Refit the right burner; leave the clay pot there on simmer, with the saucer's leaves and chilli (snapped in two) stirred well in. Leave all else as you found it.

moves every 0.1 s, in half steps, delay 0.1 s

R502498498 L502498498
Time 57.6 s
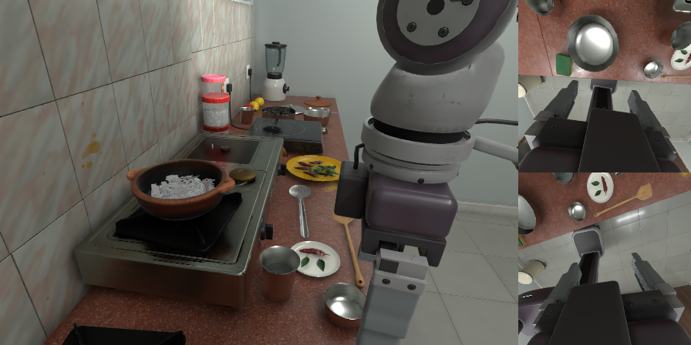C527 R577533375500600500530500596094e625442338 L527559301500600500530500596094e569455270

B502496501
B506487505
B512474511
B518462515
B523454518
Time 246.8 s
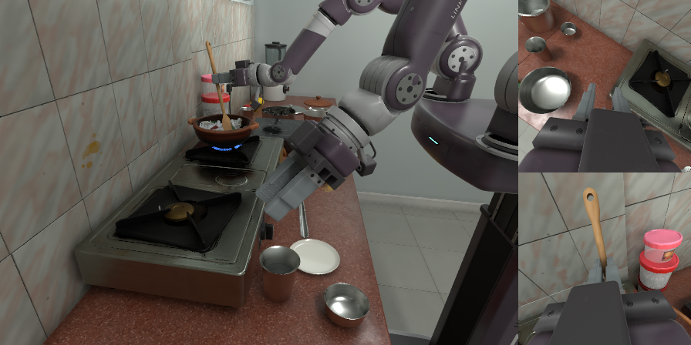C527 R467545506410514542542501591011e567485473 L504561342432571482474500597034e576459361

R506498430500480500500
R484498429500480500500
R466498437500480500500
R453498459500478500500
R450496485500478502500
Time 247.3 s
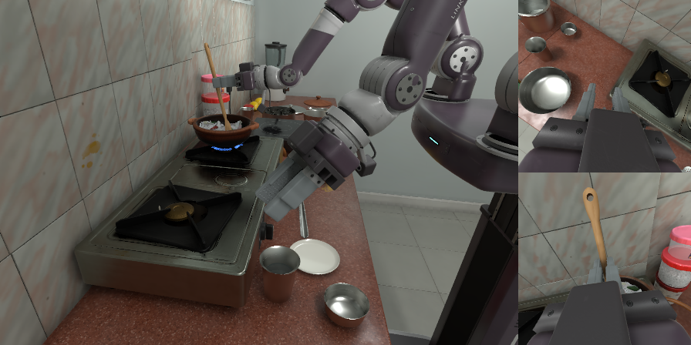C527 R467546489404515524524500597011e568484470 L504561342432571482474500597034e575459361

R458496514500480502500
R471496536500480500500
R489496549500480500500
R505496551500480500500
R522496542500480500500
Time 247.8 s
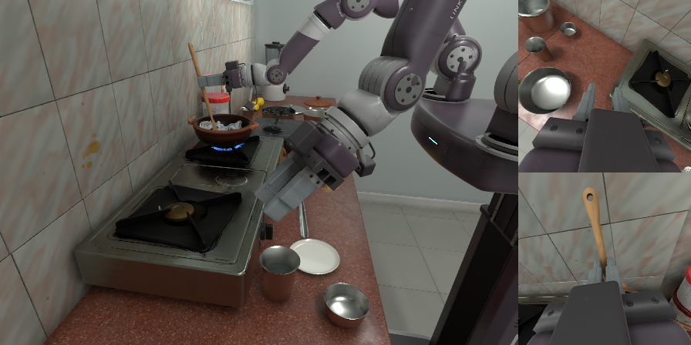C527 R457546492401515505505500600011e565489478 L504561342432571482474500597034e575459361

R533496527502480500500
R538498505502480502500
R536500487500480500500
R528498472500480500500
R517494466500484500500
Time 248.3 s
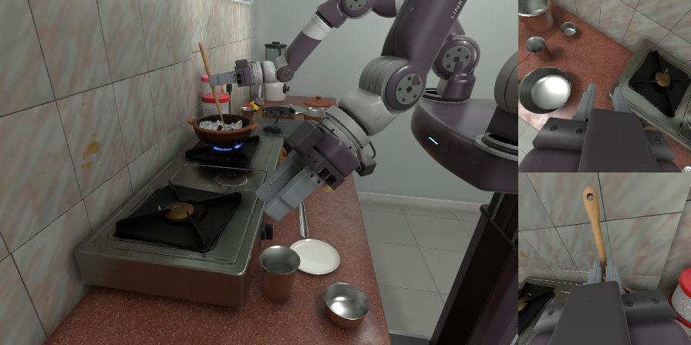C527 R465546496402515486486500599011e568488486 L504561342432571482474500597034e575459361

R503474478500502502500
R493452495500522502500
R489434507500534500500
R491426509500538498500
R494426511500540500500
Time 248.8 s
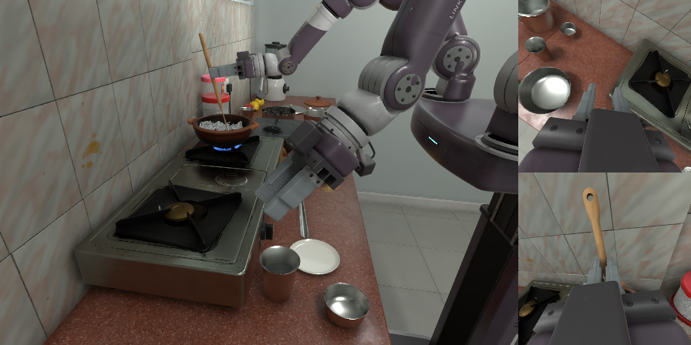C527 R465537493401514494494500600011e571481481 L504561342432571482474500597034e575459361

R499438510498538500500
R501464506498524500500
R502486502
hold
hold
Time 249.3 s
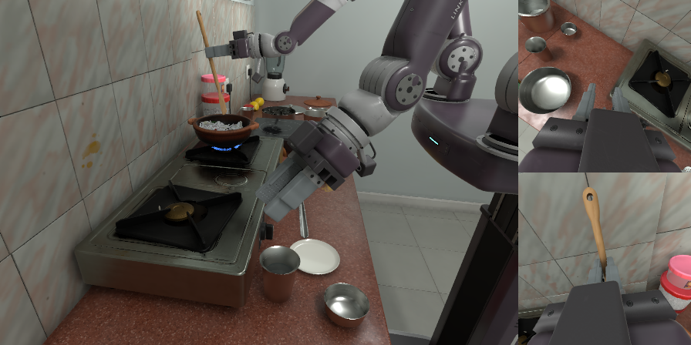C527 R463525495403515518519500598011e574474473 L504561342432571482474500597034e575459361

hold
R504496501
hold
hold
hold
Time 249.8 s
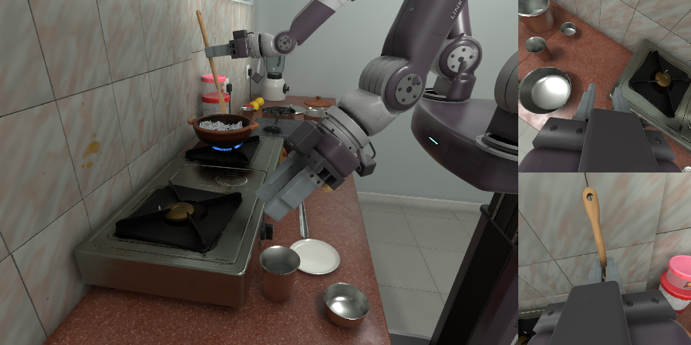C527 R463525495403515519519500598011e574474473 L504561342432571482474500597034e575459361

hold
hold
hold
hold
hold
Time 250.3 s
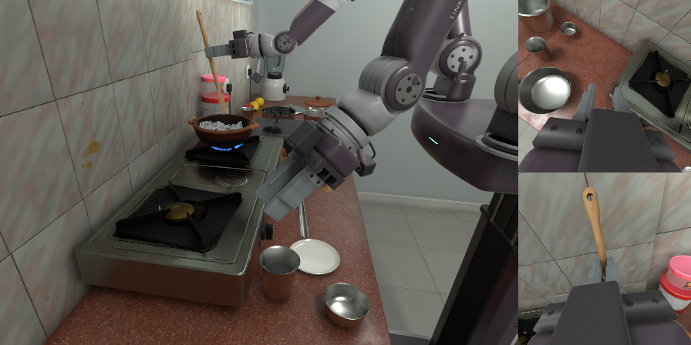C527 R463525495403515519519500598011e574474473 L504561342432571482474500597034e575459361

hold
hold
hold
hold
hold
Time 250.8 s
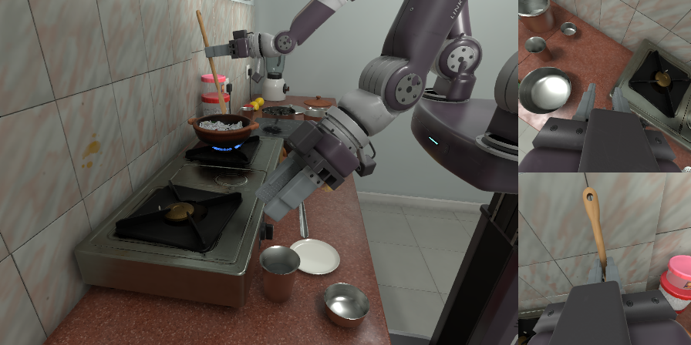C527 R463525495403515519519500598011e574474473 L504561342432571482474500597034e575459361

hold
hold
hold
hold
hold
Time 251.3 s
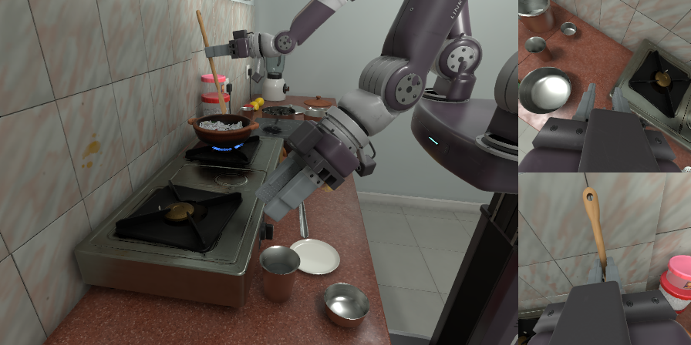C527 R463525495403515519519500598011e574474473 L504561342432571482474500597034e575459361

hold
hold
hold
hold
hold
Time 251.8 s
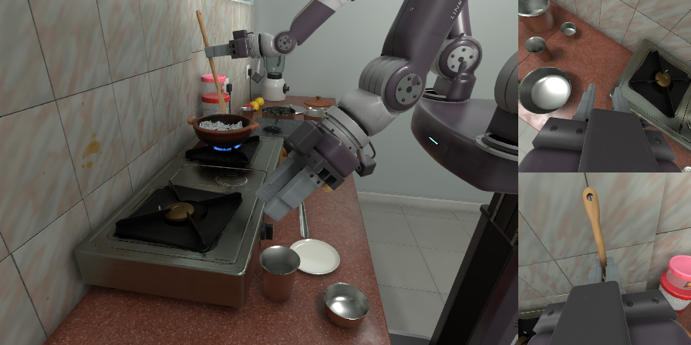C527 R463525495403515519519500598011e574474473 L504561342432571482474500597034e575459361

hold
hold
hold
hold
hold
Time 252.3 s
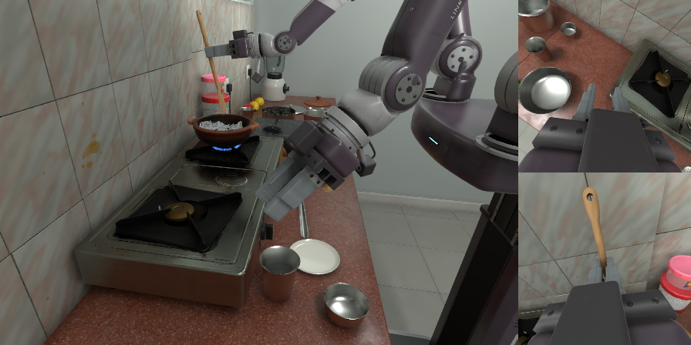C527 R463525495403515519519500598011e574474473 L504561342432571482474500597034e575459361

hold
hold
hold
hold
hold
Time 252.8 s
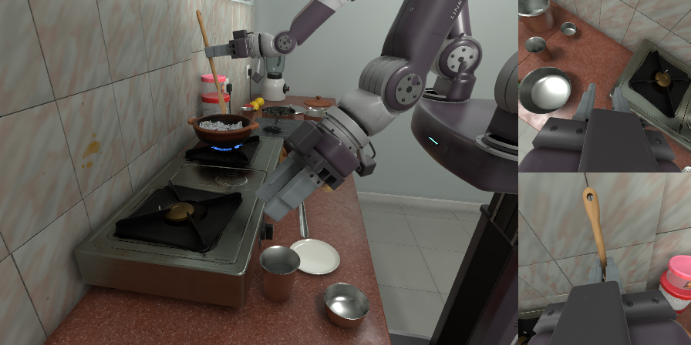C527 R463525495403515519519500598011e574474473 L504561342432571482474500597034e575459361

hold
hold
hold
hold
hold
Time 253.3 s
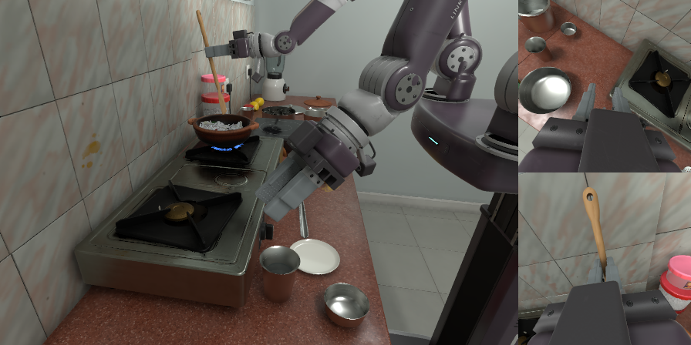C527 R463525495403515519519500598011e574474473 L504561342432571482474500597034e575459361

hold
hold
hold
hold
hold
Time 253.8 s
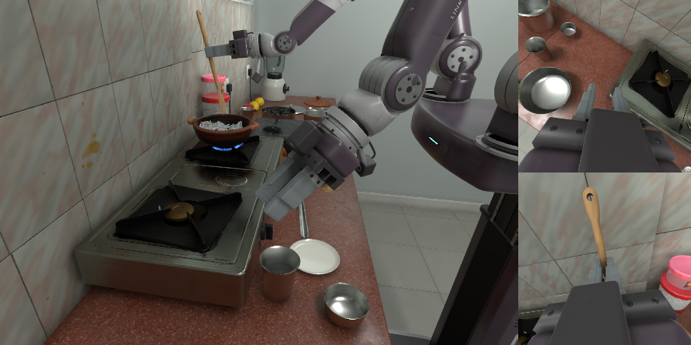C527 R463525495403515519519500598011e574474473 L504561342432571482474500597034e575459361

hold
hold
hold
hold
hold
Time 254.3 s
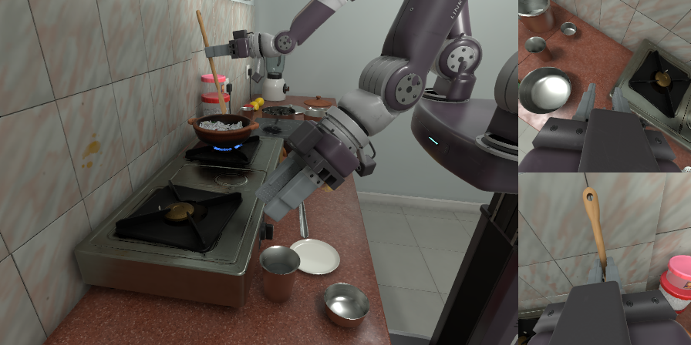C527 R463525495403515519519500598011e574474473 L504561342432571482474500597034e575459361

hold
hold
hold
hold
hold
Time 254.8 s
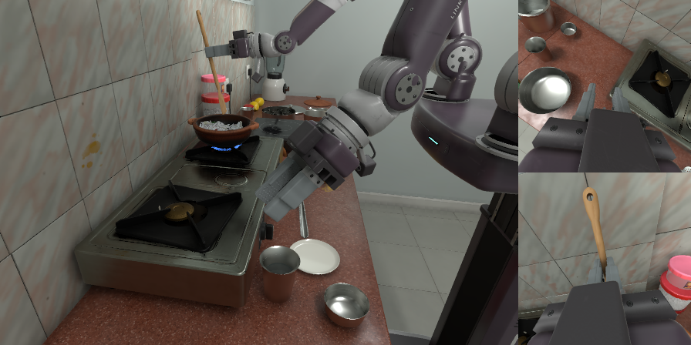C527 R463525495403515519519500598011e574474473 L504561342432571482474500597034e575459361

hold
hold
hold
hold
hold
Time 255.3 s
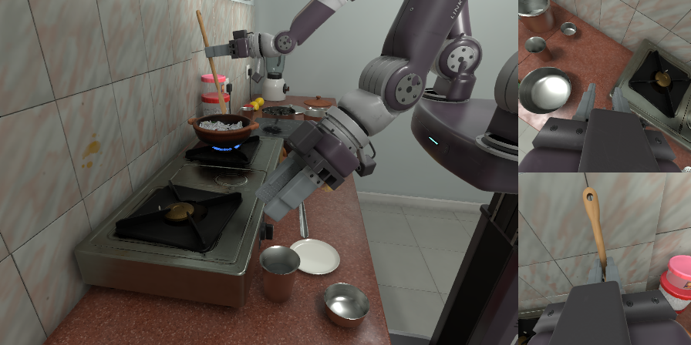C527 R463525495403515519519500598011e574474473 L504561342432571482474500597034e575459361

hold
hold
hold
hold
hold
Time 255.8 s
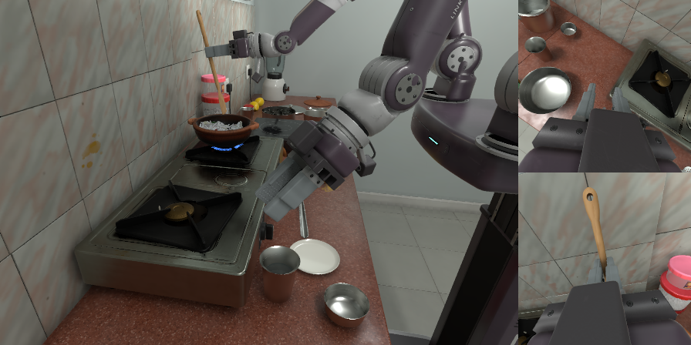C527 R463525495403515519519500598011e574474473 L504561342432571482474500597034e575459361

hold
hold
hold
hold
hold
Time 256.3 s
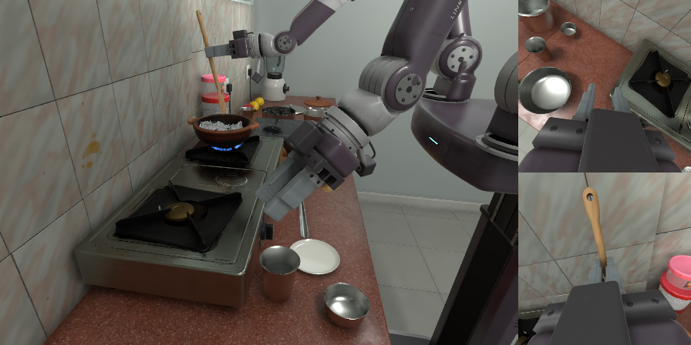C527 R463525495403515519519500598011e574474473 L504561342432571482474500597034e575459361

hold
hold
hold
hold
hold
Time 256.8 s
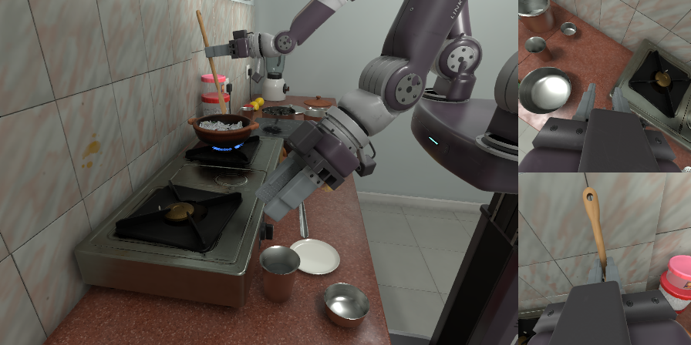C527 R463525495403515519519500598011e574474473 L504561342432571482474500597034e575459361

hold
hold
hold
hold
hold
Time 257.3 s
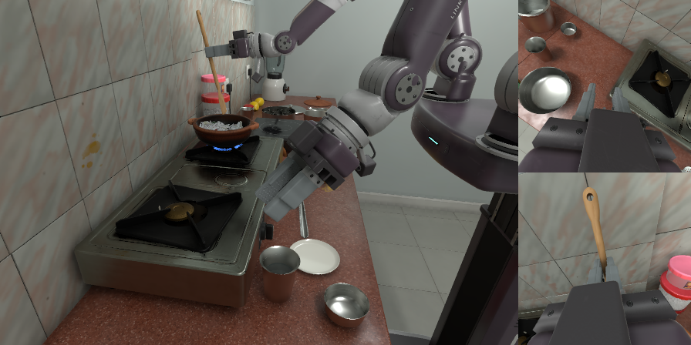C527 R463525495403515519519500598011e574474473 L504561342432571482474500597034e575459361

hold
hold
hold
hold
hold
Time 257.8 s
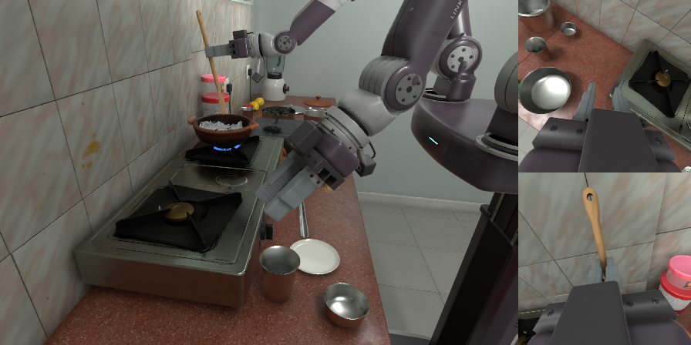C527 R463525495403515519519500598011e574474473 L504561342432571482474500597034e575459361

hold
hold
hold
hold
hold
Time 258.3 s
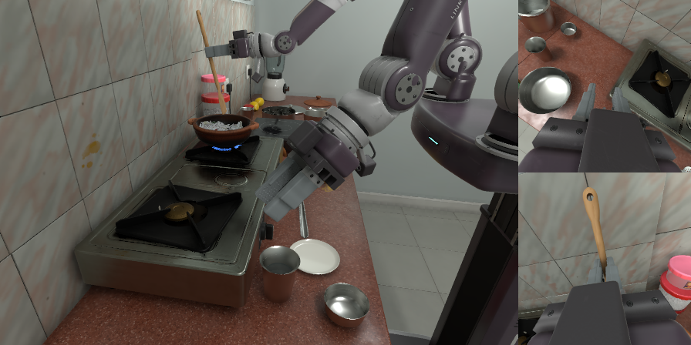C527 R463525495403515519519500598011e574474473 L504561342432571482474500597034e575459361

hold
hold
hold
hold
hold
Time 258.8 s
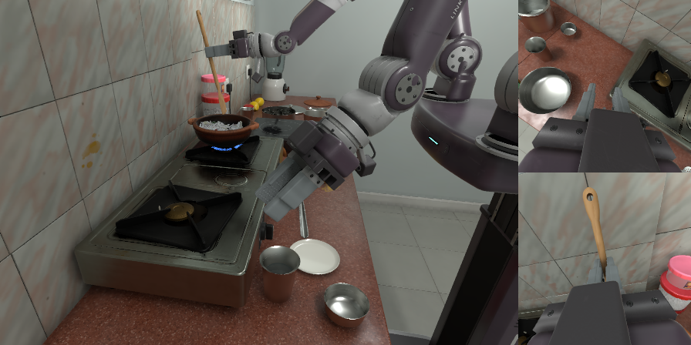C527 R463525495403515519519500598011e574474473 L504561342432571482474500597034e575459361

hold
hold
hold
hold
hold
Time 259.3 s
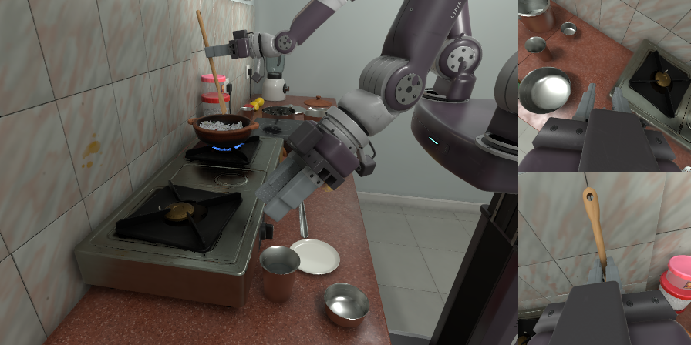C527 R463525495403515519519500598011e574474473 L504561342432571482474500597034e575459361

hold
hold
hold
hold
hold
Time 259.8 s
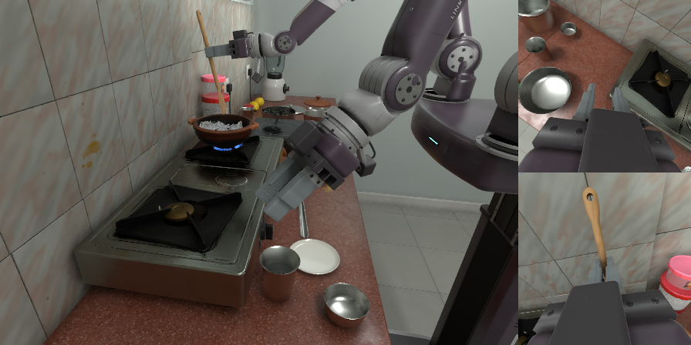C527 R463525495403515519519500598011e574474473 L504561342432571482474500597034e575459361

hold
hold
hold
hold
hold
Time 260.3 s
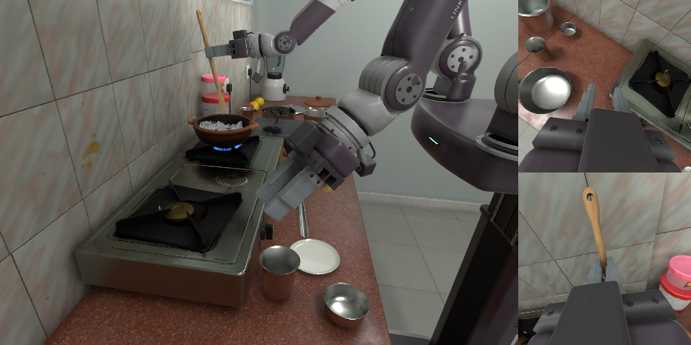C527 R463525495403515519519500598011e574474473 L504561342432571482474500597034e575459361

hold
hold
hold
hold
hold
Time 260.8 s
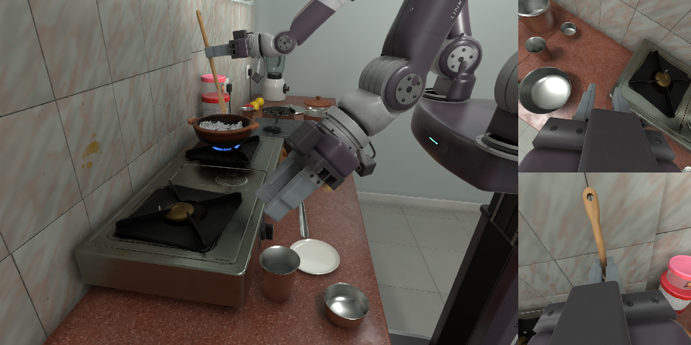C527 R463525495403515519519500598011e574474473 L504561342432571482474500597034e575459361

hold
hold
hold
R514522498
R527548498502500500500
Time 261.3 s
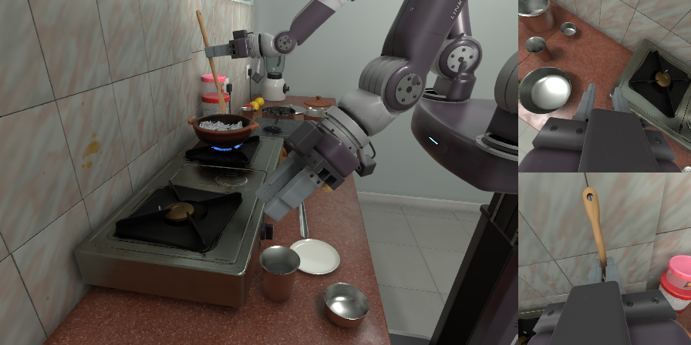C527 R463525495403515519519500598011e574474473 L504561342432571482474500597034e575459361

R535560497
R537562495
R531556494
R519550491
R492536473
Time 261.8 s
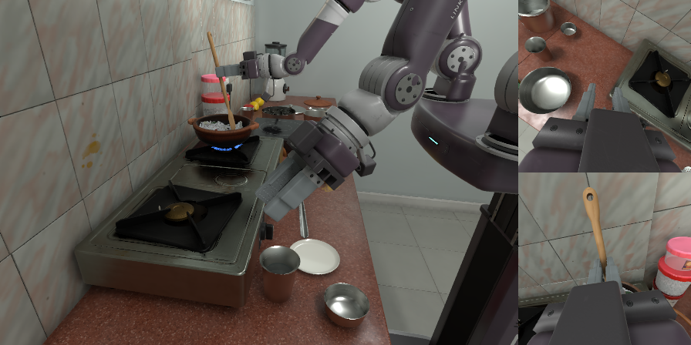C527 R471538494403514519519500598011e573479474 L504561342432571482474500597034e575459361

R464522455
R447510460
R442502484
R447496519498500502500
R463494549498504502500
